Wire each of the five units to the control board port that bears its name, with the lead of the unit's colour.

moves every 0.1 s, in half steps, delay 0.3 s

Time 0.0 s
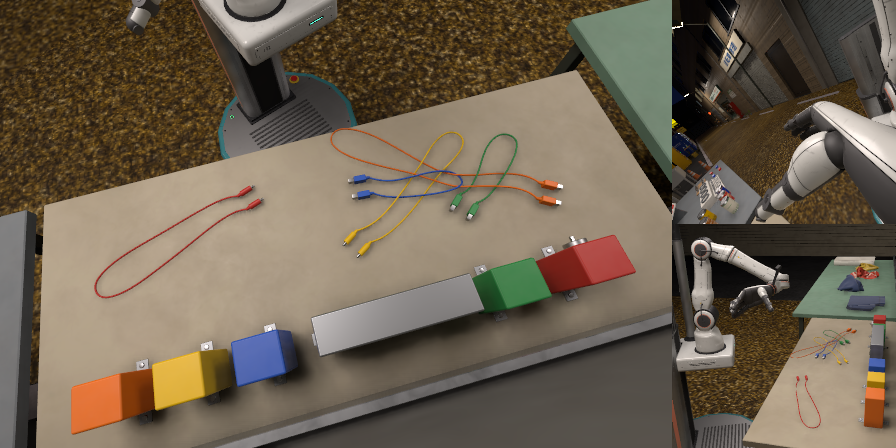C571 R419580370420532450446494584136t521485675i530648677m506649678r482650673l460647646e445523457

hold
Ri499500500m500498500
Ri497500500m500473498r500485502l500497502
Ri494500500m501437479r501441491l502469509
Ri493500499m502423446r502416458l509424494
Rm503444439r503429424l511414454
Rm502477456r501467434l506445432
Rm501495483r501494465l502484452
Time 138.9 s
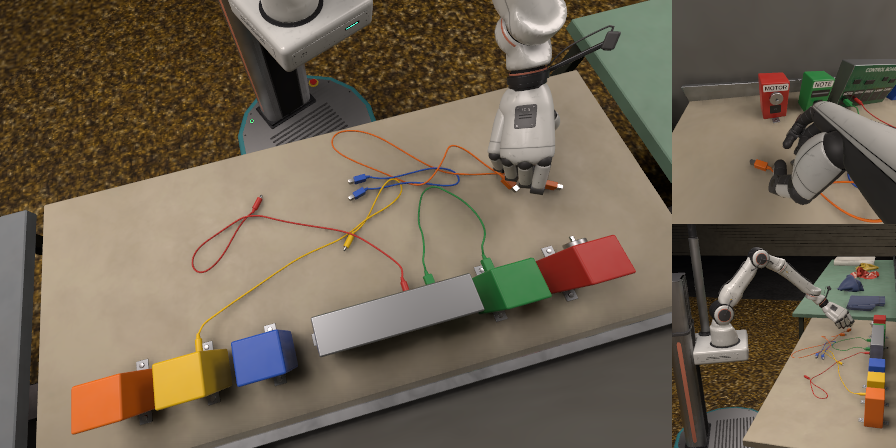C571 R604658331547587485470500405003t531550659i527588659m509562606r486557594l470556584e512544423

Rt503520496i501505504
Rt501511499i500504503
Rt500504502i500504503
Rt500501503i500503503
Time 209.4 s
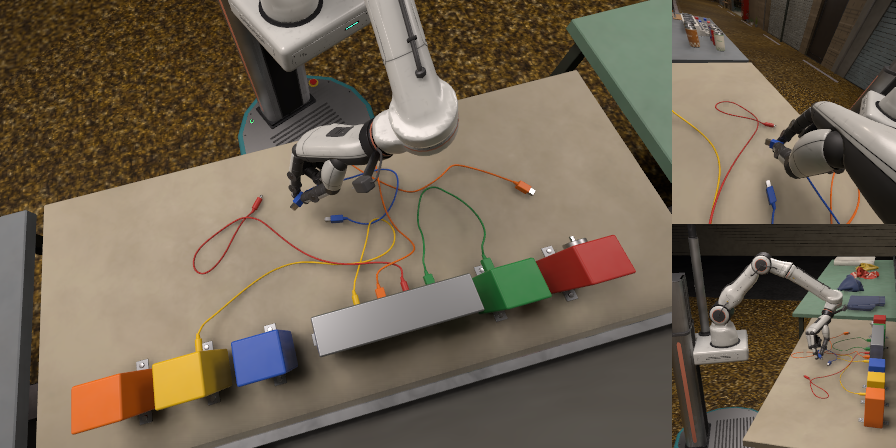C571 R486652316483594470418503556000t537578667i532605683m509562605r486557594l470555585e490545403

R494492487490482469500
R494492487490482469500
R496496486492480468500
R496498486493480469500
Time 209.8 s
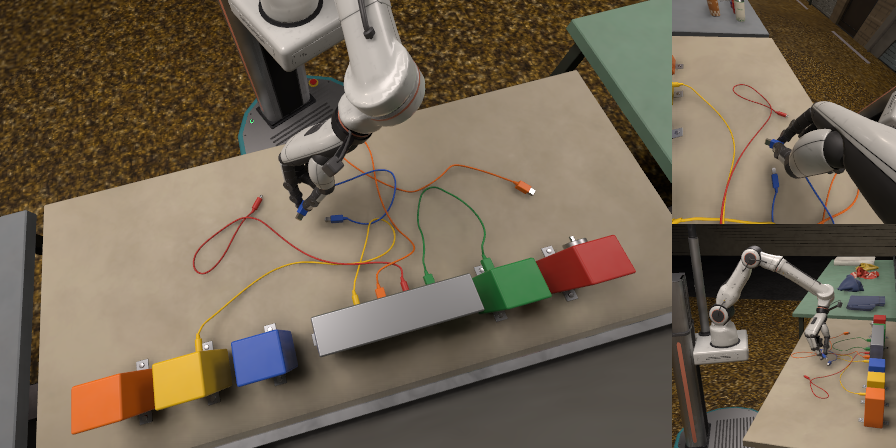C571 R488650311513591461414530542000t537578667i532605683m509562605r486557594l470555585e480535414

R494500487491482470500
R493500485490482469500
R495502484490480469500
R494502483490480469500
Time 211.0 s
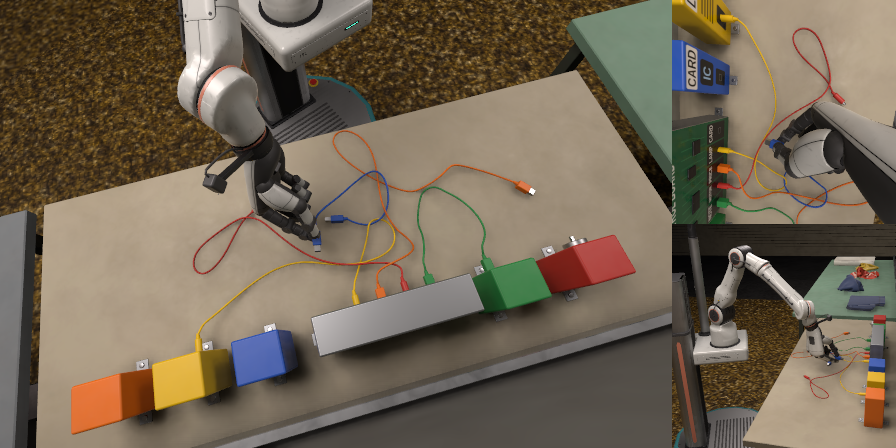C571 R489649298581548467448586497000t537578667i532605683m509562605r486557594l470555585e461536410

R509506469
R508504483
hold
hold
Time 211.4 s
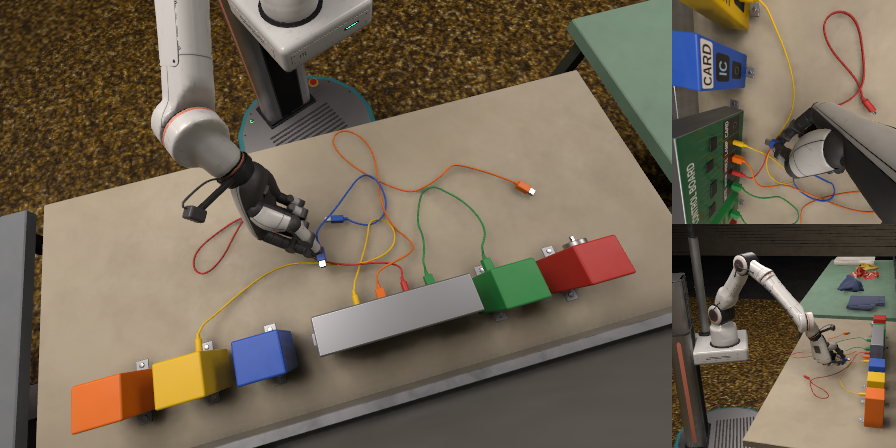C571 R490650290589535472460591489000t537578667i532605683m509562605r486557594l470555585e458542402

R501498502
hold
R503506489497500502500
R504514476494500506500
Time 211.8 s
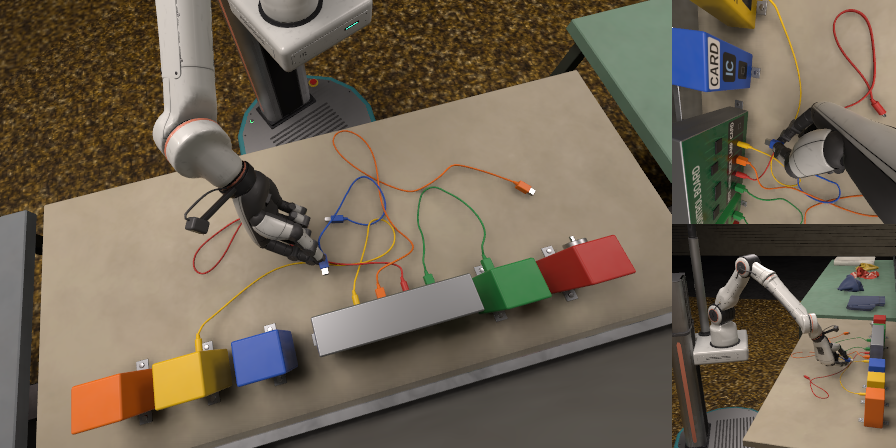C571 R490651289589535472461591489000t537578667i532605683m509562605r486557594l470555585e458543401

R506520461491498512500
R509520450487498517500
R513514452488500515500
R511506458492500510500
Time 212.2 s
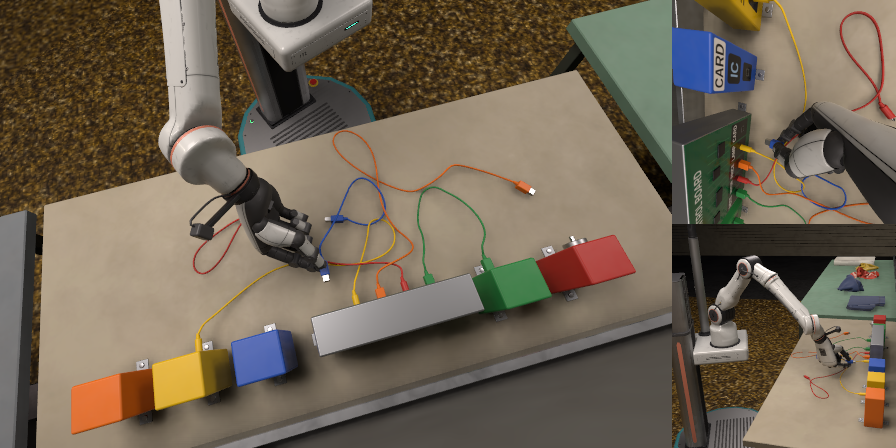C571 R491654284588537471458590487000t537578667i532605683m509562605r486557594l470555585e459544399

R509498469
R505498478
R504498491498502501500
R502498499
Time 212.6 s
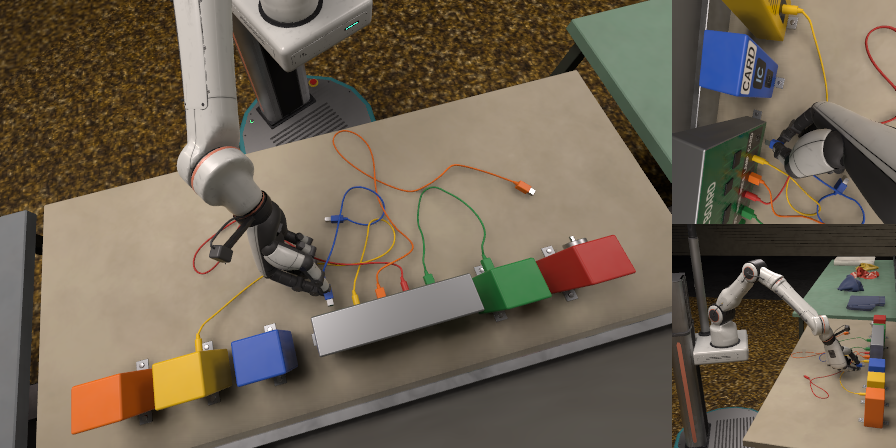C571 R493657273585543470450584480000t537578667i532605683m509562605r486557594l470555585e462550393

hold
hold
R502496499502500503500
R503496493506500506500
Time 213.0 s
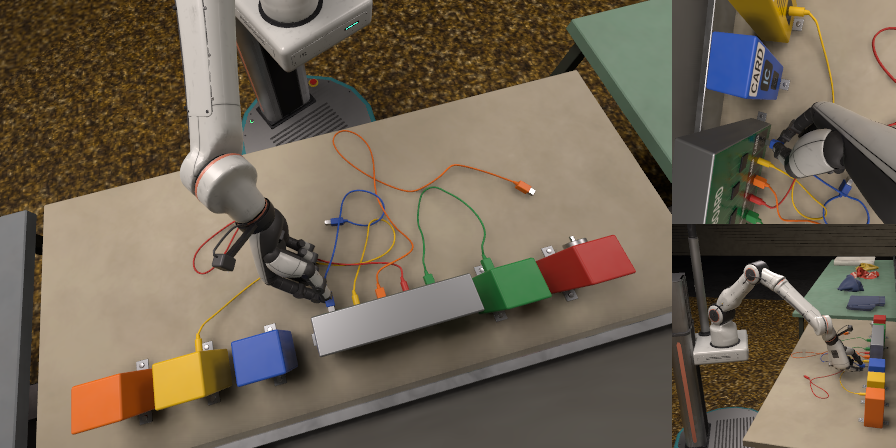C571 R494657271585544469450584480000t537578667i532605683m509562605r486557594l470555585e462551392

R504496491
R503496493
R500496496502500492500
R496498498503500486500
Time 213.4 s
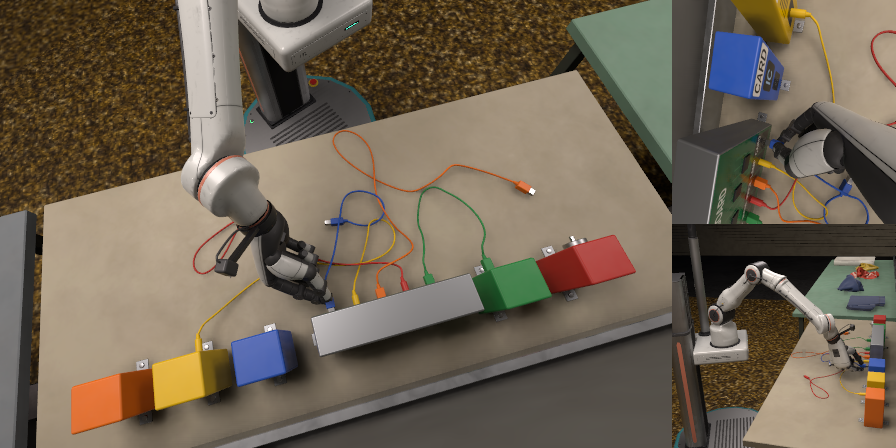C571 R494657270583546470447583482000t537578667i532605683m509562605r486557594l470555585e463552392

R499498498499500498500
R503496501496500512500
R507496503495500519500
R508496502494500518500
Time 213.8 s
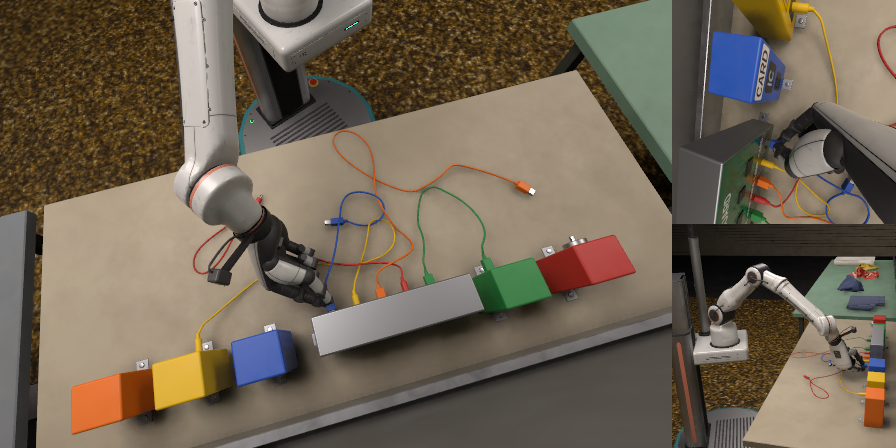C571 R494657269585543471451586483000t537578667i532605683m509562605r486557594l470555585e462554390

R504496500498500504500
R499498498503500489500
hold
hold
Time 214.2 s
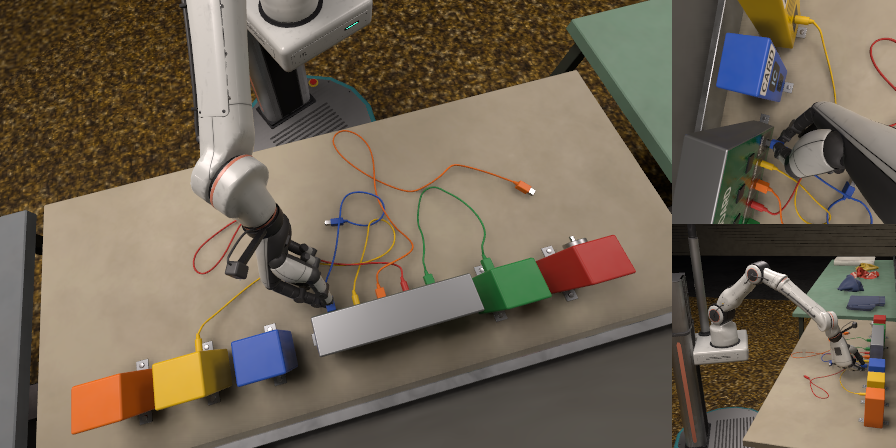C571 R495657269581550470443580481000t537579666i531606683m509562605r486557594l470555585e464552391

hold
R502496499
R502496499501500497500
R499496498502498492500
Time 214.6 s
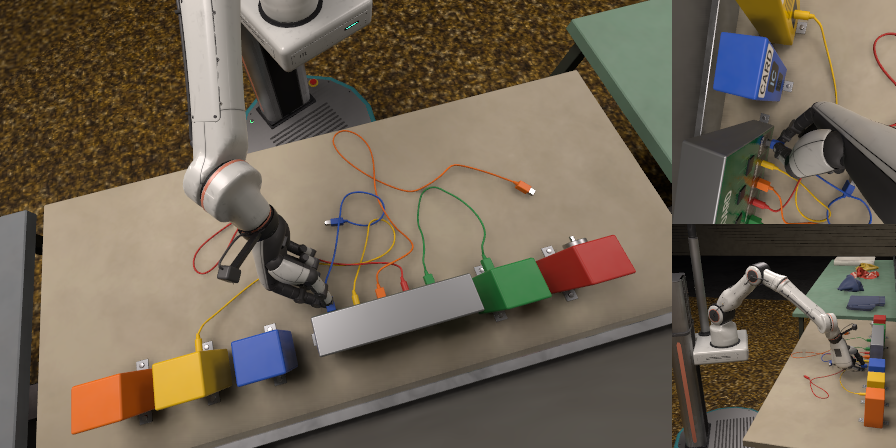C571 R494657269583547470447583483000t536579666i531606683m509562605r486557594l470555585e463553390

R497498495504496488500
R500498496499498494500
R506500499493502504500
R512498500491506515500t507508495
R514496496495508522500t511508495
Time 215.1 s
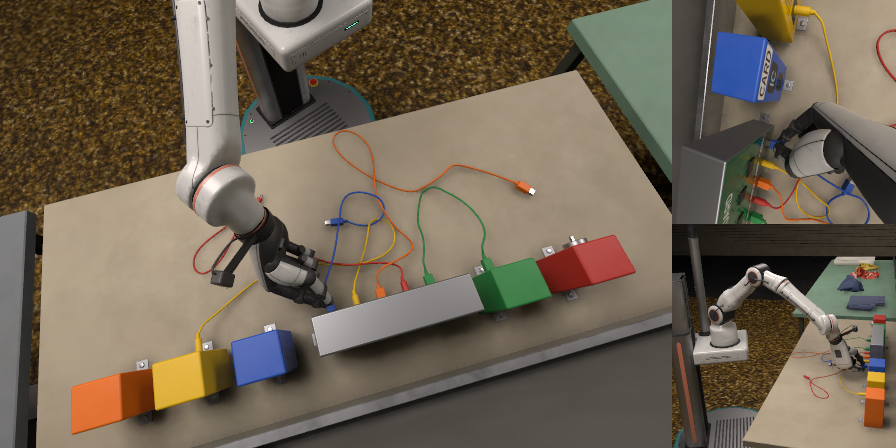C571 R494657268585544472451586484000t536579666i531606683m509562605r486557594l470555585e462555389

R509492492502504511500t513508495
R504492491506498499500t510507495
R497498492503496493500t503504497i500492499
R500500496497496492500t496502499i501496500
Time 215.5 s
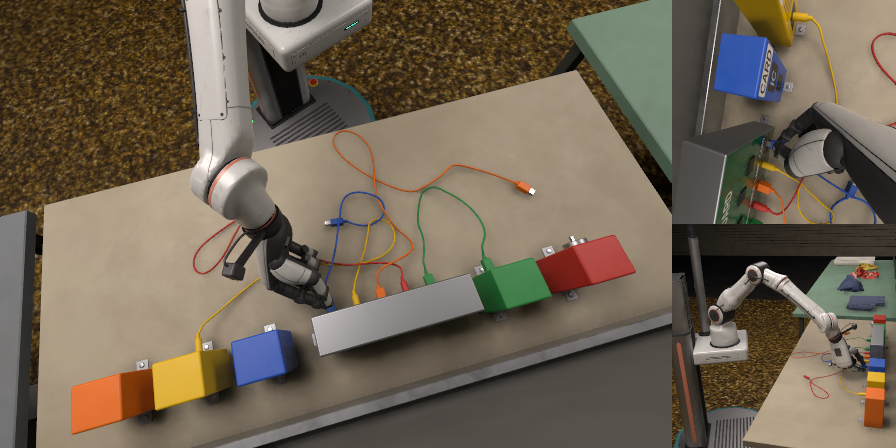C571 R495657268579551467442580483000t544580665i531605683m509562605r486557594l470555585e465552391

R501498497
R503498498498498497500
hold
Rt495502500
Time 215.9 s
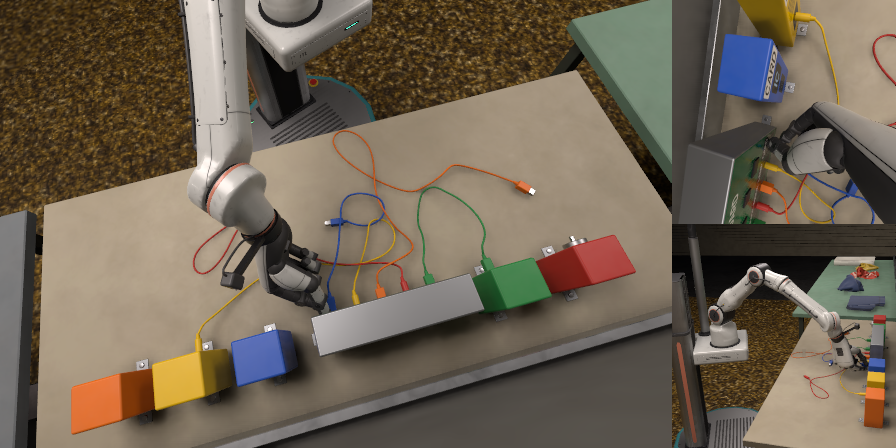C571 R495657267582549469445582484000t550582663i531601683m509562605r486557594l470555585e464554389

R502498503t493502500
R499498510t491502500
R495498519t490503499i500494499
R494498525t493504498i500493499
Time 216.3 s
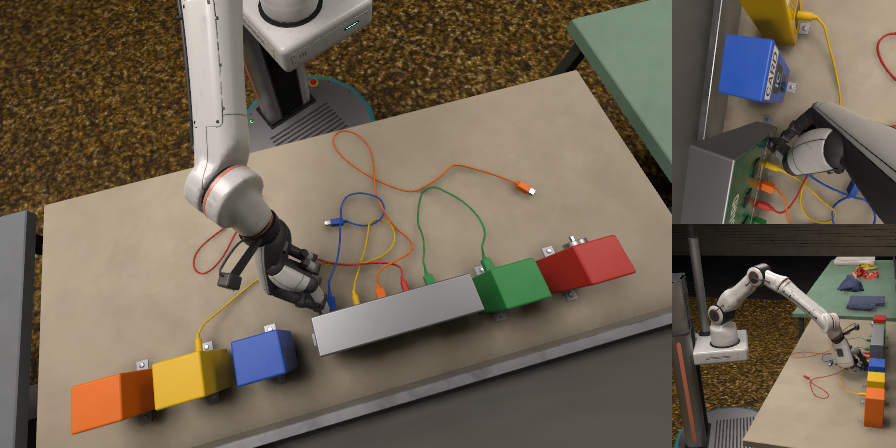C571 R495657266583547470446583484000t547582664i531603683m509562605r486557594l470555585e463554389

R492496526t499505497
R492496526
R493496523
R497498514
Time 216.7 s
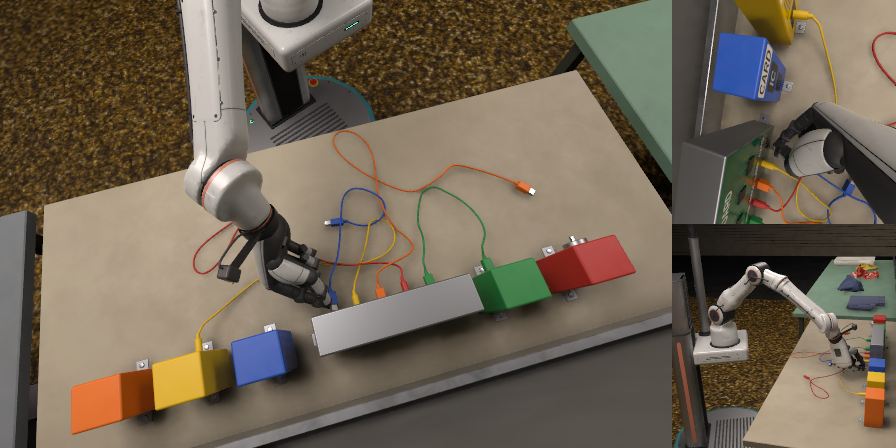C571 R494657270583547470447583483000t538580665i532604683m509562605r486557594l470555585e463551392

hold
hold
hold
R496498512500500507500
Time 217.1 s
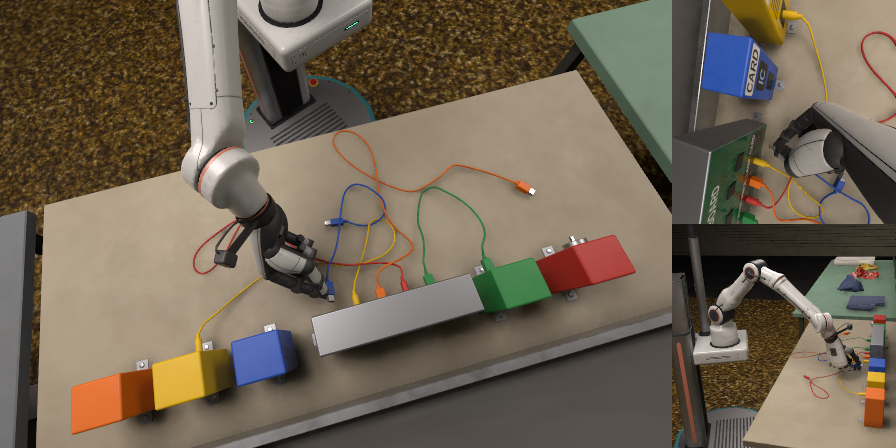C571 R493657274583547470446583483000t539580665i532604683m509562605r486557594l470555585e463549394

R494498520498500515500
R497498521494500525500
R500500519491500534500
R501500516490500537500
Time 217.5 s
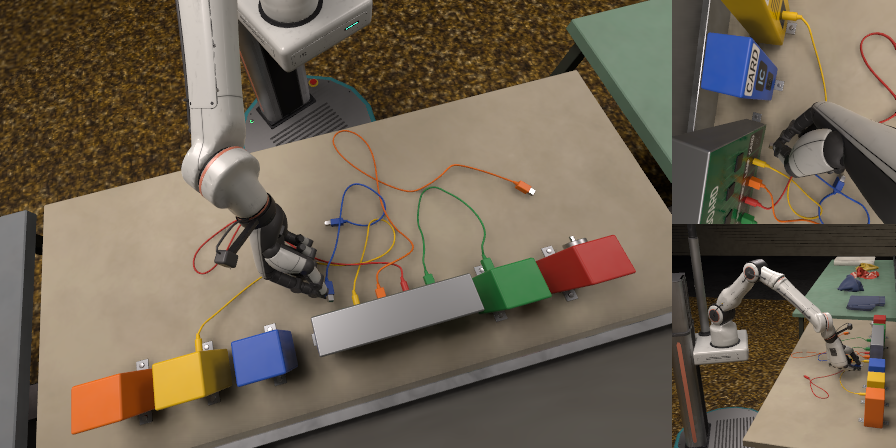C571 R492657275581550470443581483000t539580665i532604683m509562605r486557594l470555585e464547396

R502500515491502539500
R503502512491502539500
R505504511491500534500
R502504511491500534500
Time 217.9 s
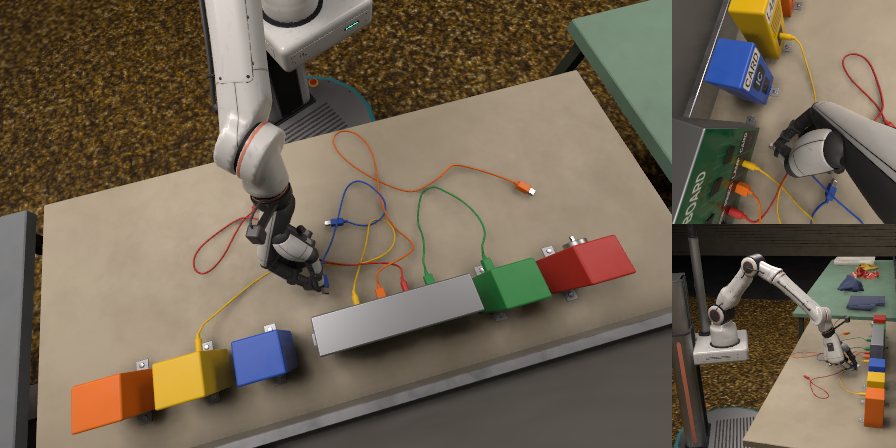C571 R491658278567566466426563478000t539580665i532604683m509562605r486557594l470555585e469543401

R502504511492502536500
R501504509490502537500
R501508509490502537500
R501508509490502537500
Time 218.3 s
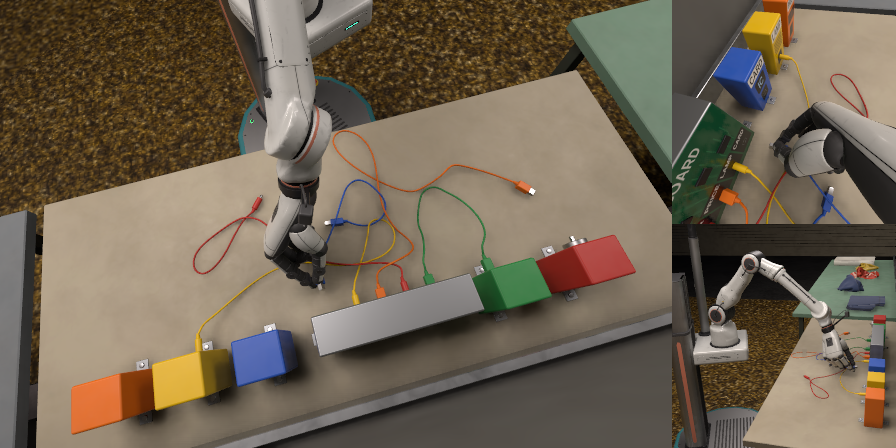C571 R490660280548579461412541475000t539580665i532604683m509562606r486557594l470555585e475541404

R500508512488502538500
R499510510488502538500
R499512510488502538500
R500516507490502537500
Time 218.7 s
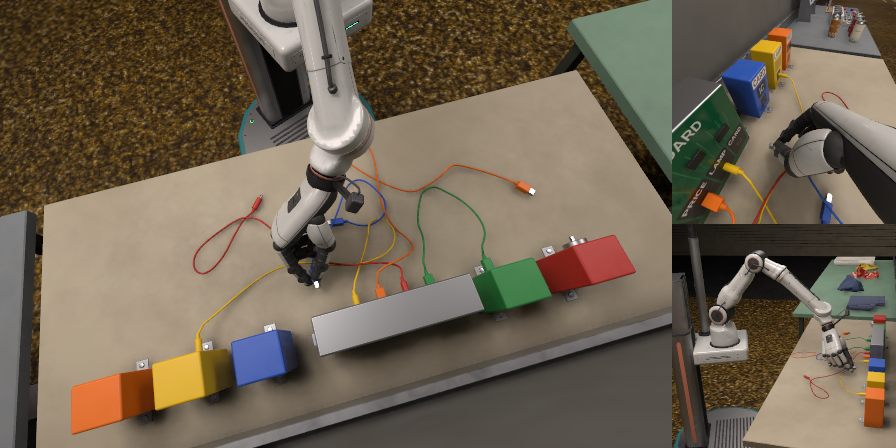C571 R490662282528585456405517474000t539580665i532603683m509562606r486557594l470555585e480542403

R500518507490502537500
R500520504489500535500
R503518501491500527500
R501518502494502518500
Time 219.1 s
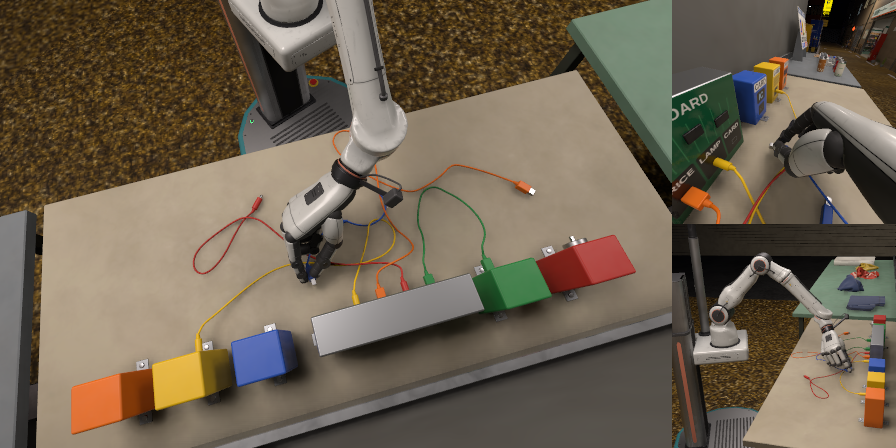C571 R488665283500586449405485474000t539580665i532603683m509562606r486557594l470555585e490549399

R499520503496502509500
R498516501498500504500
hold
Rt504502498
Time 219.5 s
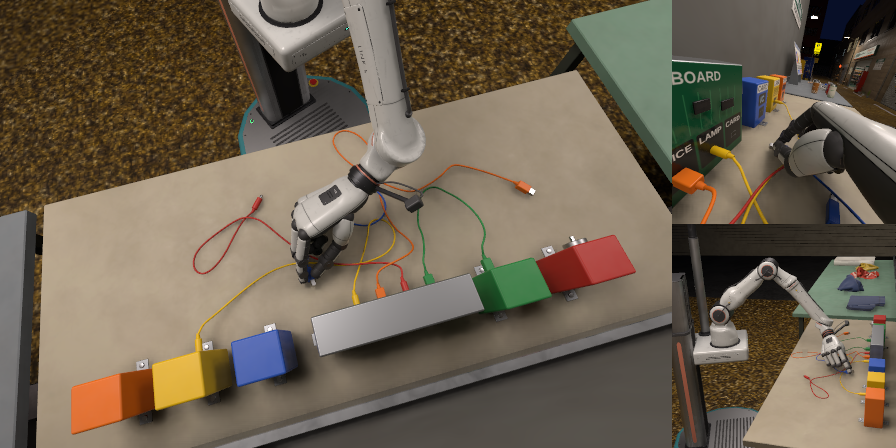C571 R488669283485582445409467476000t539580665i532603683m509562606r486557594l470555585e495555395

Rt506502498
Rt507502498
Rt503502499
Rt499502500i500495499
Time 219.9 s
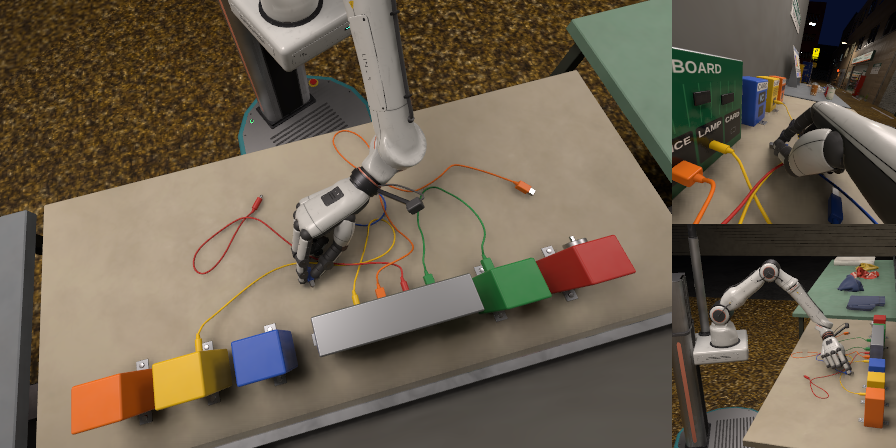C571 R487670283484581444409466476000t542582664i532605683m509562606r486557594l470555585e496556394

R499500503t495502501i500497500
Rt496494504i500509500
Rt490487507i498511499
Rt486481509i497509499
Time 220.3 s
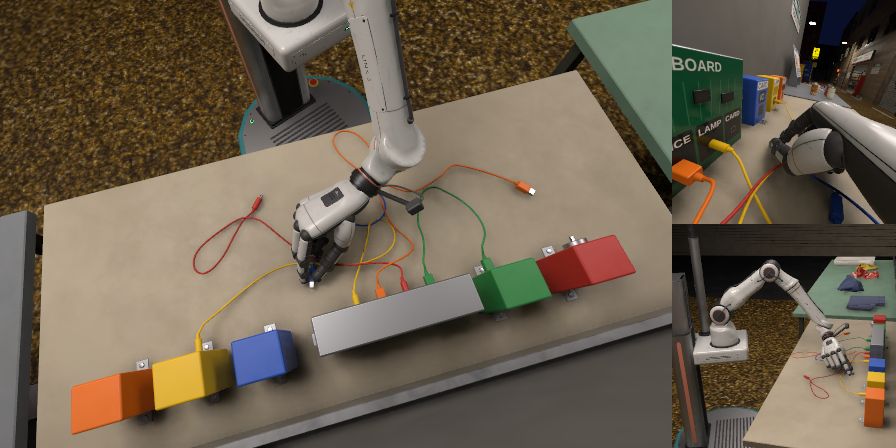C571 R487671283484581444409466476000t547581664i532602683m509562606r486557594l470555585e496556394

Rt484480509i499511499
Rt495495502i501510498
Rt499500501
Rt504506498i501503499
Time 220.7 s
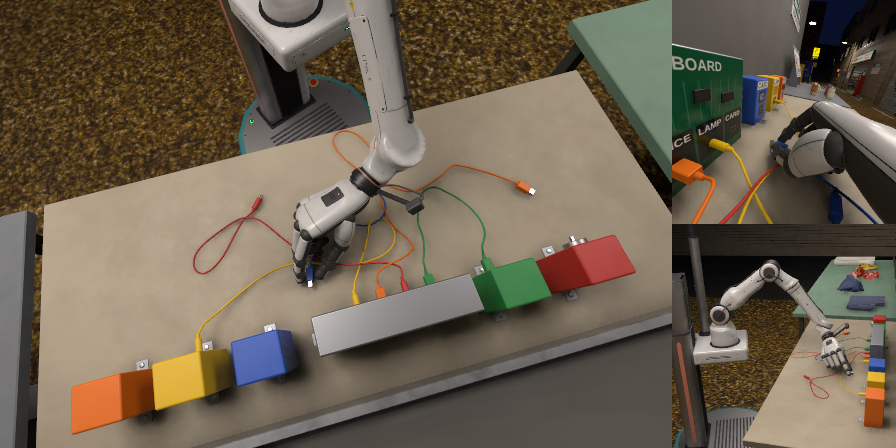C571 R488671283484581444409466476000t539572670i530612682m509562606r486557594l470555585e496556394

Rt506509496
Rt507510495
Rt502503498i499501499
Rt497497502
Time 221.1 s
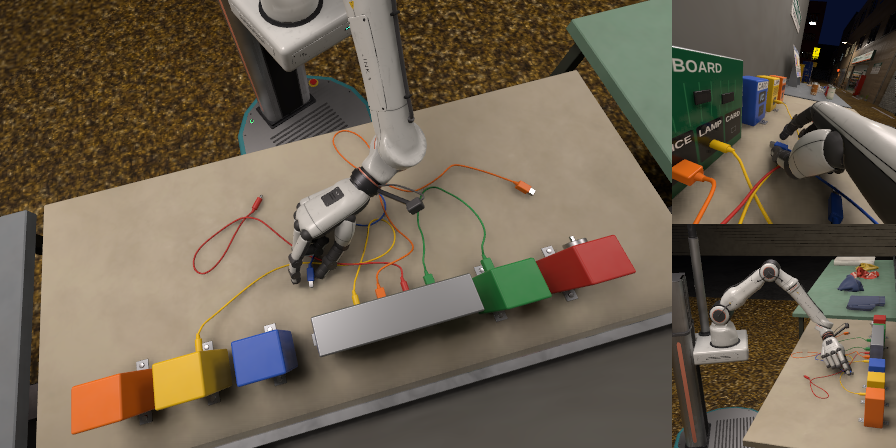C571 R488671283484581444409466476000t538573670i531621680m509562606r486557594l470555585e496556394

Rt494494503i499502498
hold
Rt497497501
hold
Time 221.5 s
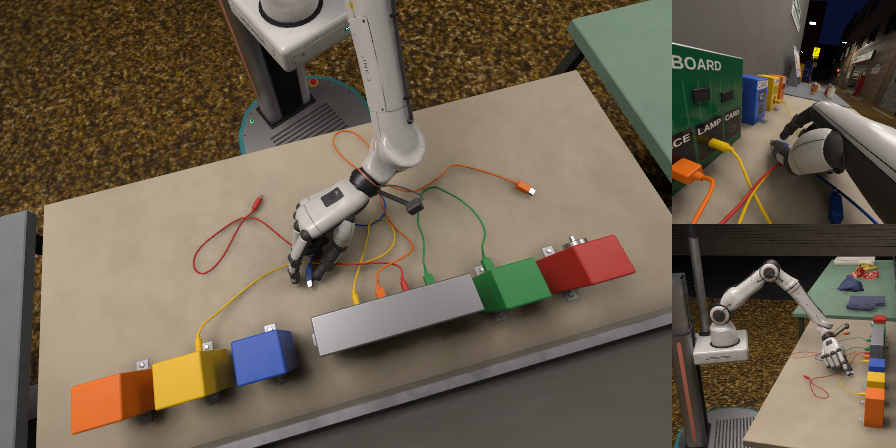C571 R487671283485581444409466476000t542578667i531622680m509562606r486557594l470555585e496556394

Ri500501500
R503500501500506500500t499499501
R507500503500512500500t499498501
R510502505500514500500
R510502505500512500500t500497501
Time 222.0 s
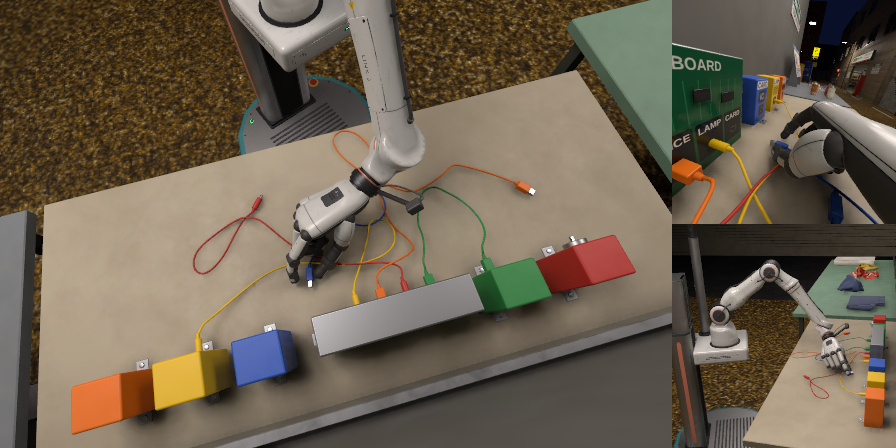C571 R487671283484581444409466476000t537574669i530623678m509562606r486557594l470555585e496557394

R508502505500512500500t500496502
R508502505500514500500t500495502
Rt500494503
R501502502t500493503
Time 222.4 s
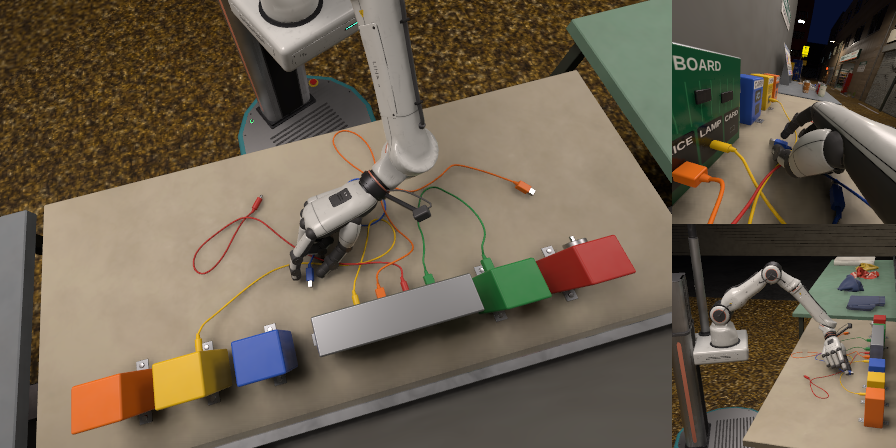C571 R489671284479581446407466486000t537574669i530624678m509562606r486557594l470555585e499560393

hold
Rt500494502
Rt501496502i500493500
Rt506498500i500484500
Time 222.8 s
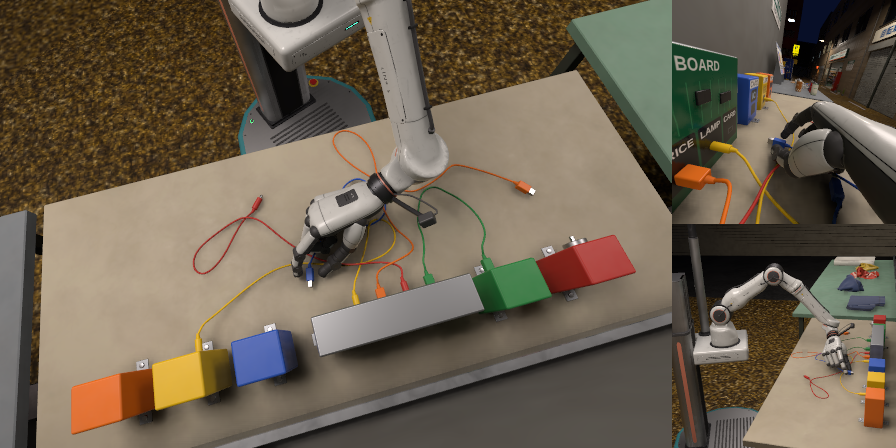C571 R490671284476581447406466491000t539573669i530624678m509562606r486557594l470555585e500562392

Rt508504497i503492502
Rt503509495i503492502
Rt495509496i501492502
Rt492504499
Rt493499501i499492501
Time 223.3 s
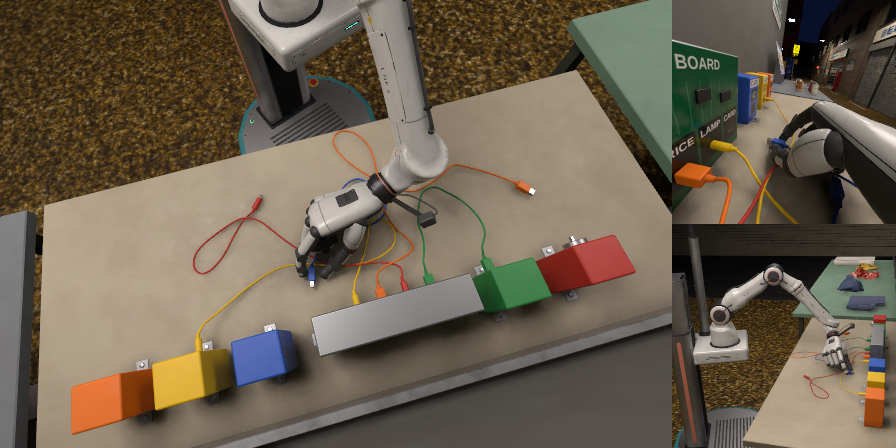C571 R490672284476581447406466490000t544573669i531612679m509562606r486557594l470555585e500562392

Rt491497502i500492501
Rt492497502i500491501
Rt497497502i500491501
Rt500500501i500488499
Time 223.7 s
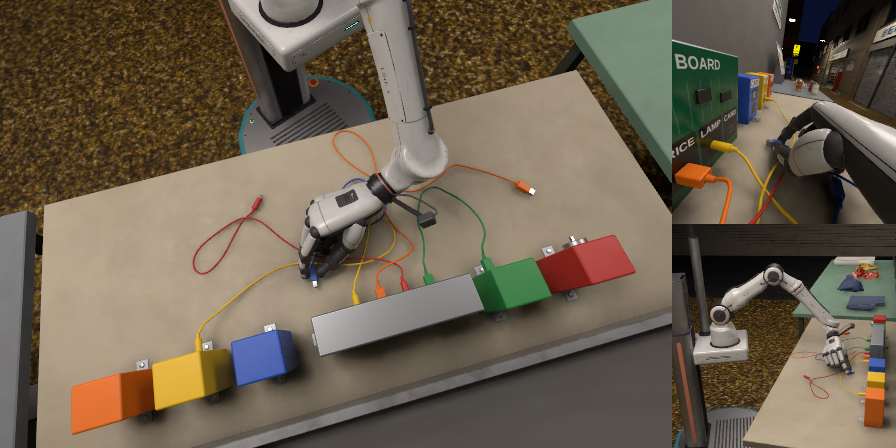C571 R490672284476581447406466490000t538579666i532607682m509562606r486557594l470555585e500562392

Rt500502500i499488499
Rt500504499
R501502502
R500486500502500499500
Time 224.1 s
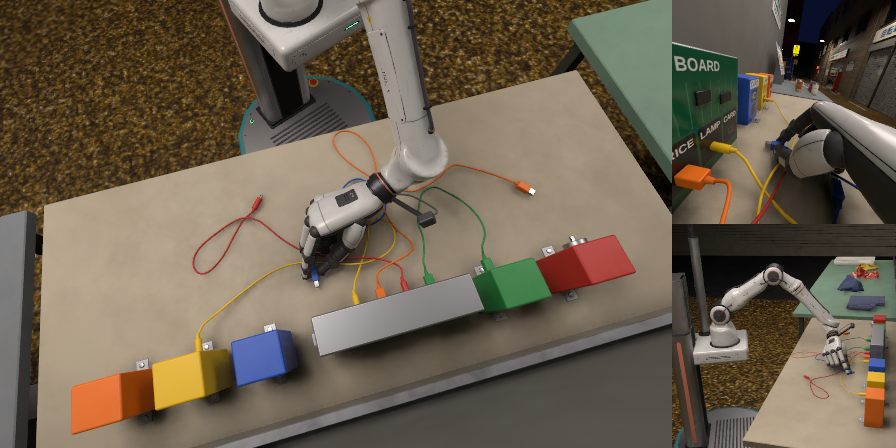C571 R490671284476581447406466490000t534576668i533605683m509562606r486557594l470555585e500562392

R498468501501500494500
R497464502503500482500
R495474503505498471500
R494480501507496465500
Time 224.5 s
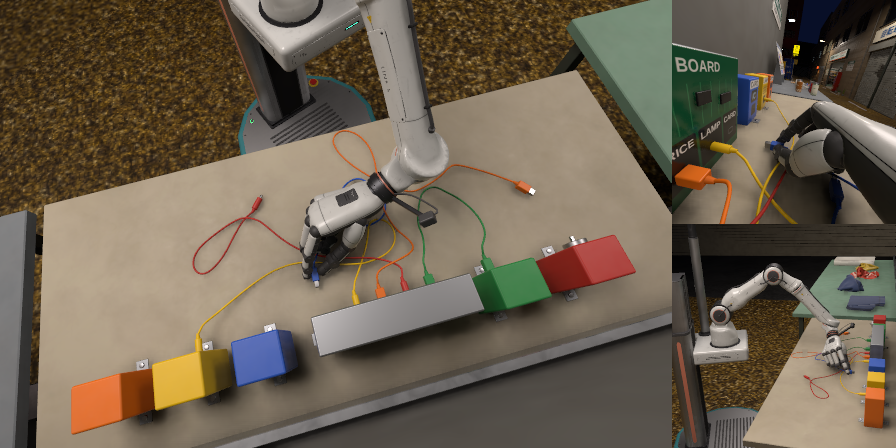C571 R490669284476582447406467490000t534574670i532603683m509562606r486557594l470555585e499559393

R492484503508496464500
R492484503508498464500
R494484501508498464500
R492484503508496464500
